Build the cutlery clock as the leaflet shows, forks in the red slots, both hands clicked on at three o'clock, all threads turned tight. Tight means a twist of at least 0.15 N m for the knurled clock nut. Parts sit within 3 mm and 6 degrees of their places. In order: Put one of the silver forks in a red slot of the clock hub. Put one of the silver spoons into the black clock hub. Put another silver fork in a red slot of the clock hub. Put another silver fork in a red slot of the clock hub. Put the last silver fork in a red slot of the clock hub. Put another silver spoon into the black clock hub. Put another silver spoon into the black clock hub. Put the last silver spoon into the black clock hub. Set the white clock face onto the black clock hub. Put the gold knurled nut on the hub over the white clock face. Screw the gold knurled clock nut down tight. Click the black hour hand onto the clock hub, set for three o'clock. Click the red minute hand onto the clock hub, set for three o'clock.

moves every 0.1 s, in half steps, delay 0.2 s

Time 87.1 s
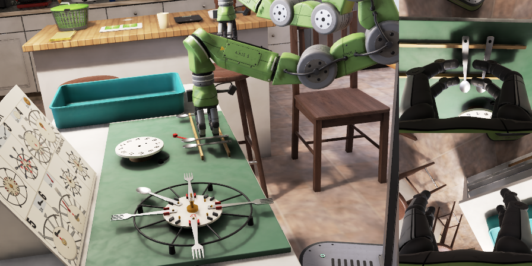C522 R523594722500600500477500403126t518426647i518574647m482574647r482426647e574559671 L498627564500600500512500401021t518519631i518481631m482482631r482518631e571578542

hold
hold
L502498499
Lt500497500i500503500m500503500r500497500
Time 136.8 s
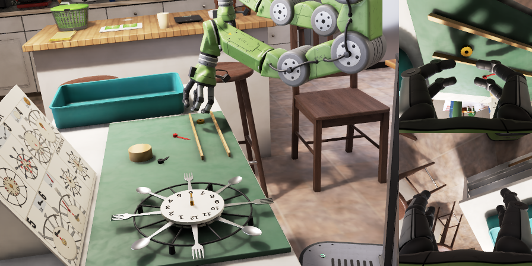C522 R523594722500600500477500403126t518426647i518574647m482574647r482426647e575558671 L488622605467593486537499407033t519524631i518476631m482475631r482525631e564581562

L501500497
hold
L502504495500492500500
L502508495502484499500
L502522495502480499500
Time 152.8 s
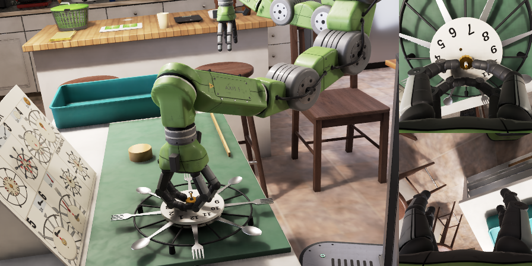C522 R523594722500600500477500403126t518426647i518574647m482574647r482426647e574558671 L486623461500600500584500446019t519518631i518483631m482494629r482505630e547577504

L496502518500622500500
L500502521500624500500
L504502520500624500500
L508502519500624500500
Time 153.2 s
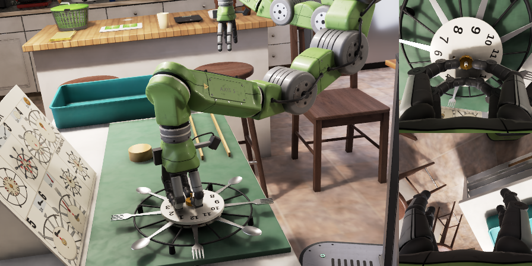C522 R523594722500600500477500403126t518426647i518574647m482574647r482426647e574558671 L484623464500600500513500401019t519518631i518483631m482494629r482505630e546580506

L513502516500622500500
L516502514500624500500
L519502510500624500500
L522502507500622500500
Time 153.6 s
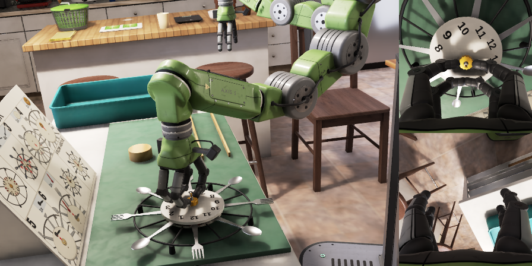C522 R523594722500600500477500403126t518426647i518574647m482574647r482426647e575558671 L485623468500600499432499427019t519518631i518483631m482494629r482505630e548584508

L522502502500618500500
L520502499501610497500
L516502496501584497500
L512502496500554500500
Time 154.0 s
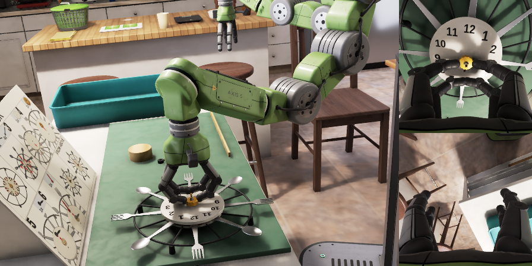C522 R523594722500600500477500403126t518426647i518574647m482574647r482426647e575558671 L489623470499600499400499503019t519518631i518483631m482494629r482505630e550587509

L507502496500526500500
L504502498
hold
hold
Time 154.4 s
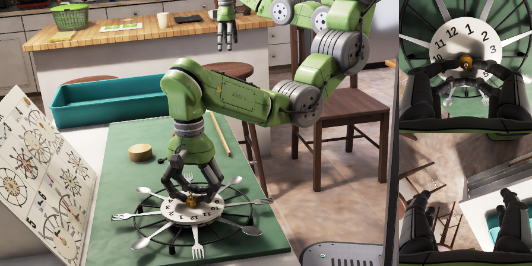C522 R523594722500600500477500403126t518426647i518574647m482574647r482426647e574558671 L490623469500600499407500537019t519518631i518483631m482494629r482505630e551588509

Lt500495498i500508497m500506497r500494497
L502502499502494499500t500500501i500501500m500501500r500499500
L500502500502482499500t500501500i500499500m500499500r500501500
L496502502500464500500t500502500i500498500m500499500r500501500
L492502502501430502500t500502499i500498500m500498499r500502499
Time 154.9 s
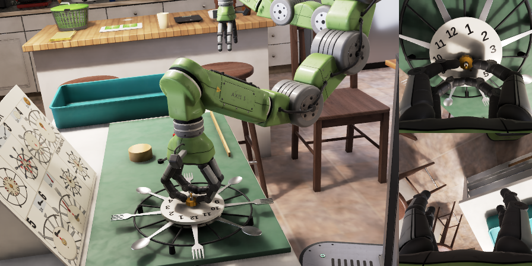C522 R523594722500600500477500403126t518426647i518574647m482574647r482426647e574558671 L490623469500600499406500533021t519519632i518482631m482493630r482506631e550588509

L487500500501402502500t500503499i500497499m500498499r500502499
L485498497500386500500t500506500i500493500m500488500r500512500
L484498495500380500500t500504500i500495500m500487501r500514501
L485498490501378502500t499500500i500499500
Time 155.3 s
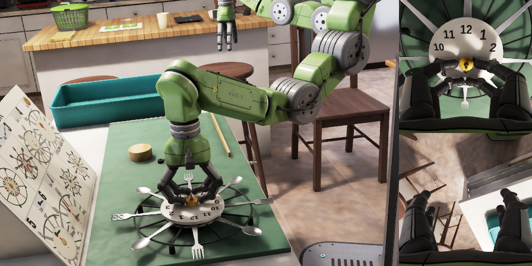C522 R523594722500600500477500403126t518426647i518574647m482574647r482426647e574558671 L487624469500600500404500472029t519523631i518478631m482489629r482510630e549585509

L486498487501378502500t499497500i500502500
L492496484500378500500i500503500
L496498484498378501500t500498500
L500498482498378501500
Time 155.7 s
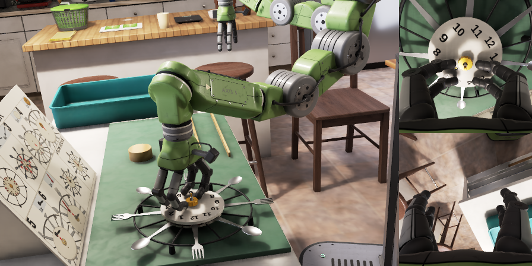C522 R523594722500600500477500403126t518426647i518574647m482574647r482426647e574558671 L484624467500600500459500409029t518522631i518477631m482479631r482521631e547580507

L504498482501378502500
L507498483501380502500
L510500485500380500500
L513498486500378500500
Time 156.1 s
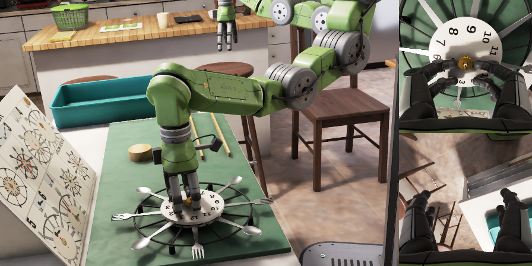C522 R523594722500600500477500403126t518426647i518574647m482574647r482426647e574558671 L484624463500600500542500409027t518522631i518478631m482479631r482522631e547576505

L517498489500378500500
L519498492500378500500
L520498496498378501500
L521498500498378501500
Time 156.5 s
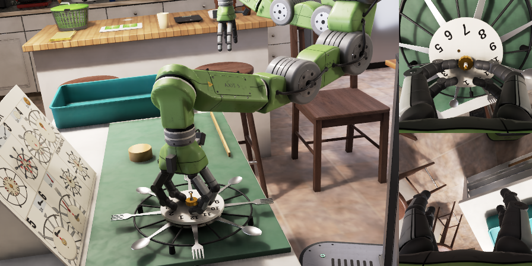C522 R523594722500600500477500403126t518426647i518574647m482574647r482426647e574558671 L487624461500600500596500473027t518521631i518478631m482479631r482522631e549572505

L521498505501380502500
L518498509501380502500
L517500511500378500500e513494511
L514500513500378500500
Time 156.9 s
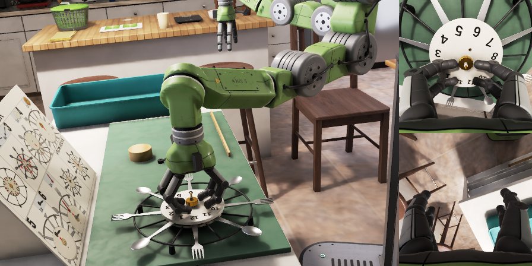C522 R523594722500600500477500403126t518426647i518574647m482574647r482426647e574558671 L491623461500600500583500555027t518521631i518478631m482479631r482522631e553569507

L510500515500378500500
L507498517501378502500
L503498519501378502500
L499498519500378500500
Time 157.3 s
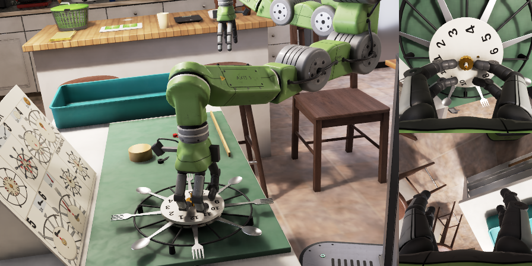C522 R523594722500600500477500403126t518426647i518574647m482574647r482426647e574558671 L493624464500600500512500599027t518521631i518478631m482479631r482522631e555567509

L496498518500380500500
L492498515500384500500e497488506
L490500512501394502500e493500504
L490498507501420502500e494502501
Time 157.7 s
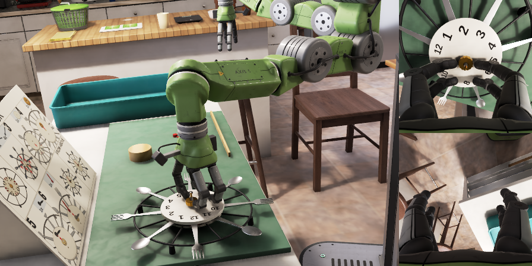C522 R523594722500600500477500403126t518426647i518574647m482574647r482426647e574558671 L492624468500600500433500574027t518521631i518478631m482479631r482522631e556563511

L496498505500446500500e494498501
L499498503500474500500
hold
hold
